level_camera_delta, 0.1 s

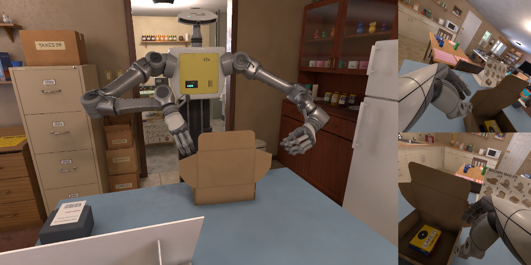R -41 331 842, 36 93 4, 13 0 -99, 58, tips 13 14 134, 25 88 135, 6 89 135, -11 89 131. L 333 332 846, -90 43 -11, -13 0 99, 13, tips 16 -34 134, 25 -63 135, 6 -63 135, -11 -65 131. Base. Camera 542, -1 31 95, 100 2 0

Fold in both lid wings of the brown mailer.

R471505496502500489492t501504500i500495500m500495500r500495500 L498512494500500500493t500497500i500505500m500505500r500505500 B500500500
